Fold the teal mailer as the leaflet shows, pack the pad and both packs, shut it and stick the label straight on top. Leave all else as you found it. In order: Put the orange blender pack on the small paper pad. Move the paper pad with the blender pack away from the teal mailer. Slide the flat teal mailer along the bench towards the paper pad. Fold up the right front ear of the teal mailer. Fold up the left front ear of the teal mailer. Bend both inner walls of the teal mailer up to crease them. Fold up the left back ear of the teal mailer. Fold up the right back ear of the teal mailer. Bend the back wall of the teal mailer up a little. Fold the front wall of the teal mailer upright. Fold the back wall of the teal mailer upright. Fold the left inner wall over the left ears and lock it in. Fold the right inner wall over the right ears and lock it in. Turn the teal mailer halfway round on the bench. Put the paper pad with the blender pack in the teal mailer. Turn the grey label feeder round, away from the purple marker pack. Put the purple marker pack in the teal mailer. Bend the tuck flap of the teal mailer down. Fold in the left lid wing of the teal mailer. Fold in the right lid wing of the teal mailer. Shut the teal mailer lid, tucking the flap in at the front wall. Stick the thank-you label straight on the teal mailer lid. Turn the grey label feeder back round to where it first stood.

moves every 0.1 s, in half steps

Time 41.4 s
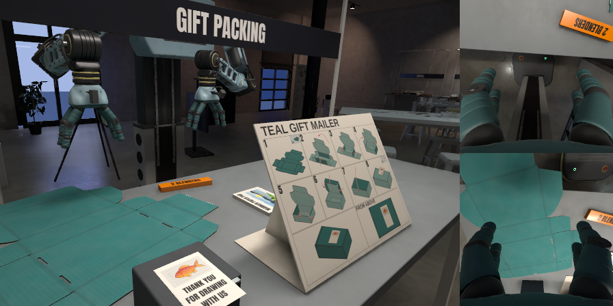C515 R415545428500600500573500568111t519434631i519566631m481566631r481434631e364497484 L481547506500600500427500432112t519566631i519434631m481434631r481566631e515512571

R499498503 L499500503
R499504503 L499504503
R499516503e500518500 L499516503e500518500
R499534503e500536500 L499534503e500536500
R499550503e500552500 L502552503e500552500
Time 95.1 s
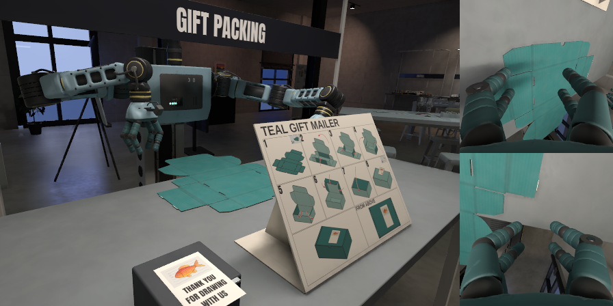C515 R439557456503600496440499420039t519472631i519527631m481527631r481473631e363519464 L566564486455582464436443449073t519546634i519456634m481456634r481544634e556525574

Lt500520497i500478497m500478497r500522497
Lt500510498
hold
hold
Lm500499500
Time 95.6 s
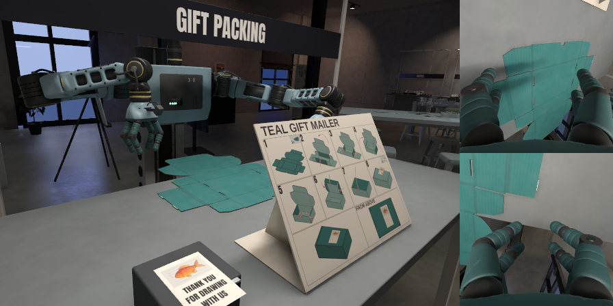C515 R439557456503600496440499420039t519472631i519527631m481527631r481473631e363519464 L566564486455582464436443449112t519566631i519435631m481435631r481565631e556525574

Rt500495501i500506501m500506501r500494501
Rt500485503i500515503m500515503r500484503
Rt500474502i500529502m500529502r500471502
Rt500468499i500530500m500530500r500470500
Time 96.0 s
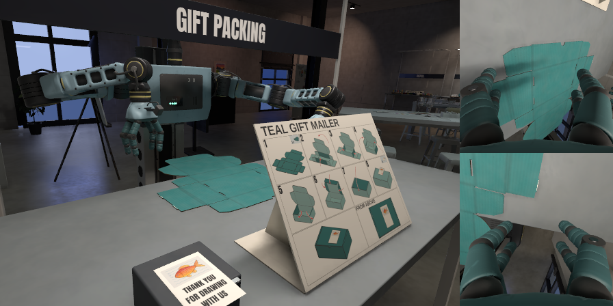C515 R439558456503600496440499420077t519453634i519546634m481546634r481454634e363519464 L566564486455582464436443449112t519566631i519434631m481434631r481565631e556525574

Rt500477497i500522498m500522498r500479498
Rt500487497i500515497m500515497r500485497
hold
hold
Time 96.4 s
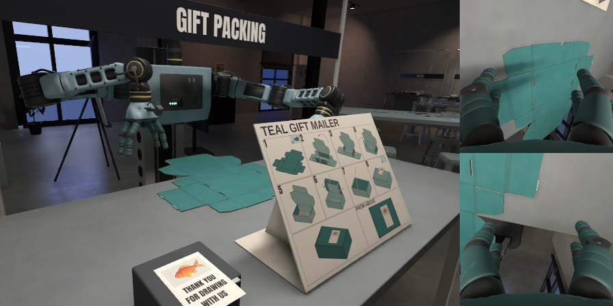C515 R439557456503600496440499420111t519434631i519565632m481565632r481435632e363519464 L566564486455582464436443449112t519566631i519434631m481434631r481565631e556525574

R513500494503502498500t500505499i500495499m500495499r500504499 L499498503t500494500i500506500m500506500r500494500
R530502484507504493500t500512500i500489500m500489500r500511500 L502498503t500488500i500512500m500512500r500488500
R558506468515506487500t500511500i500489500m500489500r500511500 Lt500488500i500512500m500512500r500488500
R581510455519508482500t500512500i500489500m500489500r500511500 L503500505t500489500i500511500m500511500r500489500
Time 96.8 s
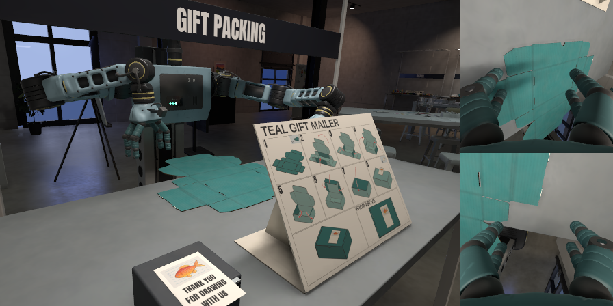C515 R445558453508600502438506422093t519446631i519555632m481555632r481445632e366521462 L566564486455582464436443449092t519554631i519446631m481445631r481554631e556525574

R599512443524510479500t500511500i500489500m500490500r500510500 L503500505t500489500i500511500m500511500r500489500
R608514439528512477500t500511495i500489498m500490498r500510499 L503500505500498500500t500489495i500511496m500511497r500489496
R613514438528514474500t500511488i500489492m500490493r500510494 L503500505t500489489i500511491m500511492r500489491
R615514437528514474500t500517482i500487486m500488487r500511488 Lt500483482i500515484m500514485r500485484
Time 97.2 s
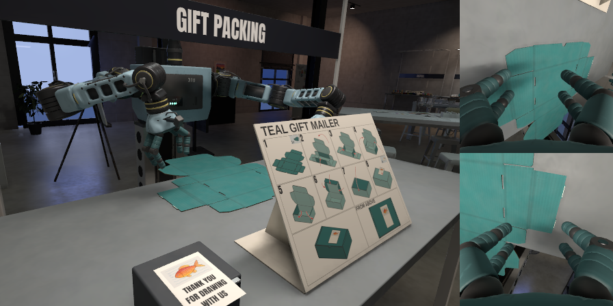C515 R464561442521596518435527429064t519461624i519542628m481543628r481457629e380526457 L567564487456582464436443448064t519539624i519459626m481458627r481541626e556525574

R615514437527514475500t500514485i500485483m500484483r500516482 L502498503t500486485i500515484m500515483r500485484
R613514436527514475500t500505494i500488486m500487486r500514485 L502498503t500494495i500509495m500510494r500491495
R610514438527514475500t500503497i500495494m500495494r500505494 L503498505t500492498i500515494m500516494r500485494
R603514442524514474500i500497496m500497495r500504495 Lt500499499i500501499m500502499r500499499
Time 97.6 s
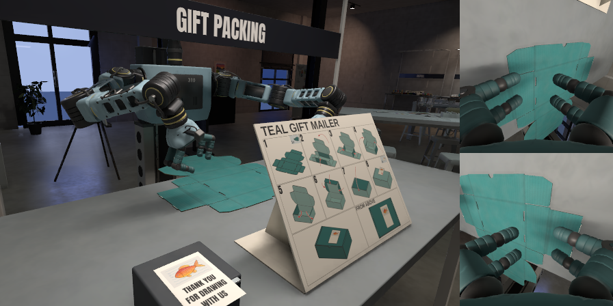C515 R481563433534589530435545439042t519471613i519529613m481529614r481471614e398530455 L568564487456582464436443448040t519528615i519472616m481472617r481528616e556525574

R584512456518510480500i500499500m500499500r500501500 L502498506t500491494i500513493m500513493r500487493
R559506470512508485500i500499498m500498498r500502497 L502500506500498500500t500502498i500497497m500497496r500503497
R532502483t500502499i500497499m500497499r500503499 Lt500496497i500507495m500506495r500493495
R513500494501504494500t500500499i500499499m500499499r500501499 L499498503t500501499i500497497m500497497r500503497
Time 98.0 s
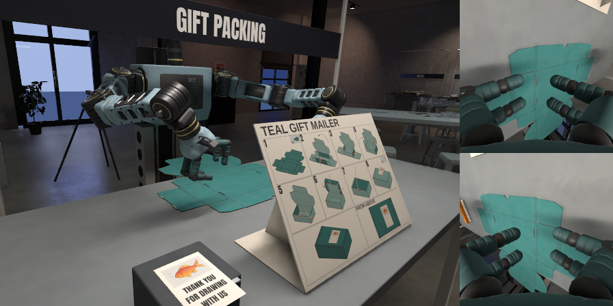C515 R494564427543582537436557448038t519473612i519527612m481527612r481472612e412530456 L568564487456582464437443448030t519524611i519478612m481478611r481522612e556525575

Rr500500499 Lt500503501i500495500m500495500r500505500
Ri500501500
Rt500499501
Lm500498501
hold
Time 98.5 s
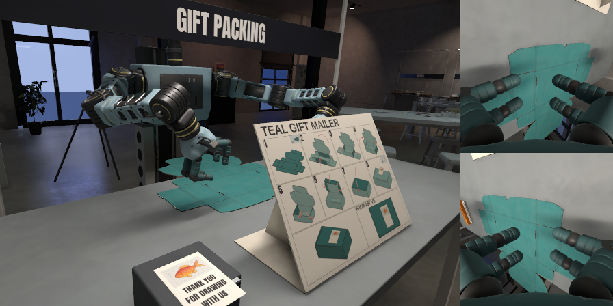C515 R494564426544582536437557448039t519472612i519527612m481527612r481473611e412530456 L568564487456582464437443448038t519527612i519473611m481473612r481527611e556525575

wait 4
L496500501
hold
hold
hold
R499514503 L497514502
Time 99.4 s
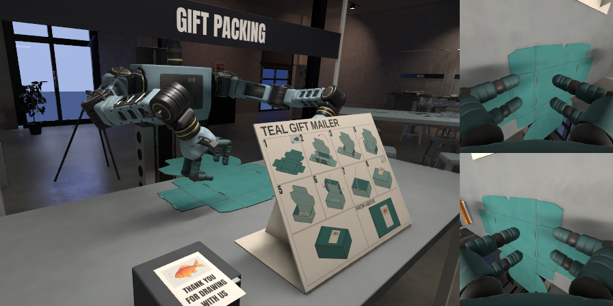C515 R494564426544582536437557448039t519472612i519527612m481527612r481473611e412530456 L568564487456582464437443448038t519527612i519473611m481473612r481527611e556525575

R502534503 L496534501
R506566506e512520507 L493566497
R507590507e516528509 L491590494
R508598509e515530512 L490598492
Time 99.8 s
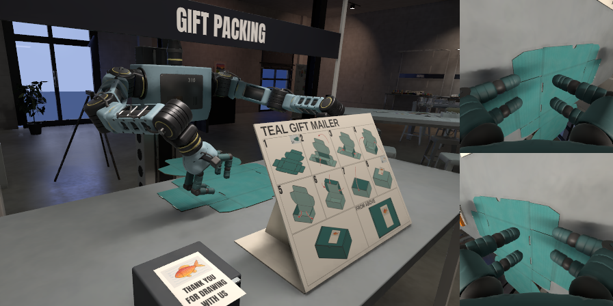C515 R495574427544582536437557448039t519472612i519527612m481527612r481473611e413533457 L567574486456582464437443448038t519527612i519473611m481473612r481527611e555529574

R507592510 L488592493
R507570510 L491570497
R503552508 L492550498
R502530506 L496530501
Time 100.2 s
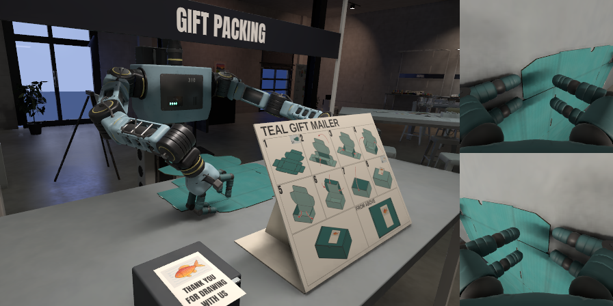C515 R497587428544582536437557448039t519472612i519527612m481527612r481473611e414537459 L566587485456582464437443448038t519527612i519473611m481473612r481527611e553534572

R501518504 L497518499
Rm500501500
hold
Lm500497502
Rm500503502 Li500497502
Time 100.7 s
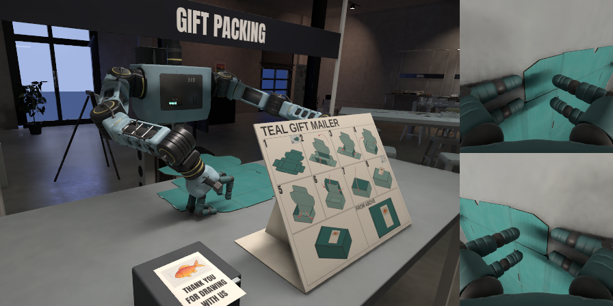C515 R497589428544582536437557448037t519472612i519526610m481525610r481473611e415538459 L566589485456582464437443448036t519527612i519475610m481475610r481527611e552535571

Ri500503502 Li500496503m500496503
R501504502m500504502 L494504499
R506500506i500504502 L491500494i500495503m500495503
R511494509i500504503m500505503 L485496488i500495503m500495503
R516494513 L480496485i500495503m500495503
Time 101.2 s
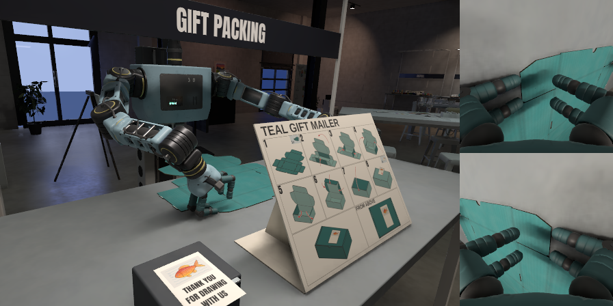C515 R498588429544582536436557448039t519472612i519527612m481527611r481473611e416538459 L565588484457582464437443447038t519527612i519473611m481473611r481527611e552535571

R516496513i500503502 L481496486i500496503
R511498512 L486498493
L489500495m500497502
R506496508506498494500 L489498495494500506500
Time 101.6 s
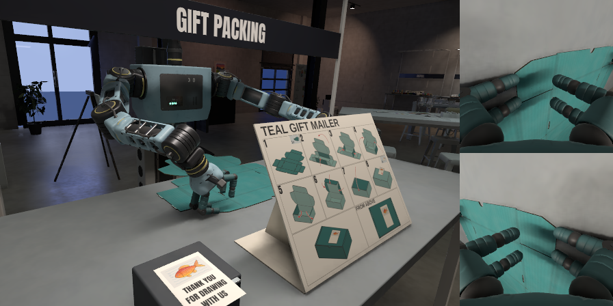C515 R499588429544583535436557448040t519472612i519529613m481529613r481473611e416538459 L564588483457583464436444447040t519527612i519471613m481471613r481527611e552534571

R506490508509498489500 L492492496491500511500
R504486507513498484500i500500499 L492488496487500516500i500499500m500499500
R504484507515500483500m500500499 L493486497485500517500i500500499m500500499
R503486508510500486500i500498498m500499498 L491488497487500513500m500501498
